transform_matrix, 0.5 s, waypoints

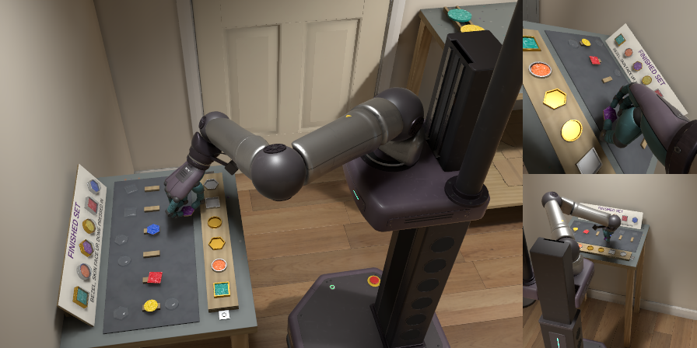R 538 -52 891, 1 0 -100, 87 50 0, 14, tips 17 26 106, 17 67 108, 6 44 67, -9 41 60, -21 40 54. Base. Camera 486 878 1917, -10 -71 -70, -99 15 -1
matrix: -0.499 0.867 0.006 0.538 0.867 0.499 0.000 -0.052 -0.003 0.005 -1.000 0.891; gripper: 0.014; thumb: 0.017 0.026 0.106; index: 0.017 0.067 0.108; middle: 0.006 0.044 0.067; ring: -0.009 0.041 0.060; little: -0.021 0.040 0.054
base: 0.000 0.000 0.000

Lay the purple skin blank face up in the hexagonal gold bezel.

matrix: -0.489 0.872 0.004 0.477 0.872 0.489 -0.001 0.030 -0.003 0.003 -1.000 0.886; gripper: 0.011; thumb: 0.017 0.027 0.105; index: 0.018 0.064 0.106; ring: -0.010 0.041 0.060
